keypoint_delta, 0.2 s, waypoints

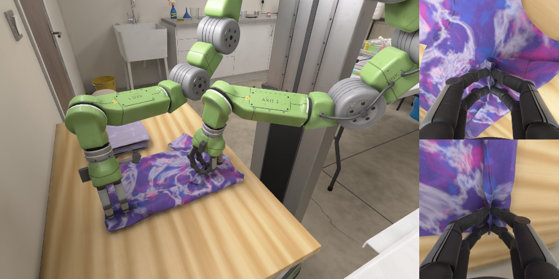R -236 491 391, 13 96 -24, 48 -27 -83, 0, tips 19 -7 147, 18 9 148, -18 9 148, -18 -7 148. L -18 484 549, -19 98 11, 84 22 -49, 0, tips 18 9 144, 18 -6 143, -18 -5 143, -18 8 145. Base. Camera 518, 1 57 82, 100 -1 0

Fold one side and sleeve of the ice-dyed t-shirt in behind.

R500500499498501504503498496t500496499i500500499m500502499r500496499 L499501501501500499501501499t501477487i500530481m500529481r500467478 B500500500
